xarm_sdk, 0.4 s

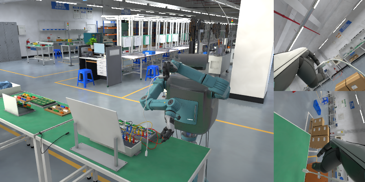R 598 54 197, 41 -41 -82, 70 71 0, 14, tips 15 26 125, 15 67 126, 6 43 74. L 630 69 575, 79 21 -57, -56 -15 -82, 0, tips 18 -36 105, 19 -56 107, 6 -45 62. Base. Camera 1626 588 832, -79 -55 -28, -57 82 1
right.set_servo_cartesian([598.4, 54.0, 197.3, 180.0, 35.2, 135.3])
right.set_gripper_position(124)
right.move_thumb(15.0, 26.4, 124.8)
right.move_index(15.4, 67.3, 125.7)
right.move_middle(6.3, 43.4, 74.2)
left.set_servo_cartesian([630.2, 69.0, 575.5, -125.1, 0.0, -75.0])
left.set_gripper_position(2)
left.move_thumb(18.1, -35.5, 105.3)
left.move_index(18.7, -56.1, 107.1)
left.move_middle(6.4, -45.4, 62.2)
base.move(0.0, 0.0, 0.0)

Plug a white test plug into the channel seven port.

right.set_gripper_position(122)
right.move_thumb(15.0, 26.4, 125.0)
right.move_index(15.3, 67.7, 125.7)
right.move_middle(6.3, 43.4, 74.0)
left.set_servo_cartesian([630.4, 68.8, 575.2, -125.2, -0.1, -75.0])
left.set_gripper_position(0)
left.move_thumb(20.3, -49.9, 99.0)
left.move_index(22.6, -39.5, 94.8)
left.move_middle(6.4, -44.9, 62.6)
base.move(-0.1, 0.0, 0.0)
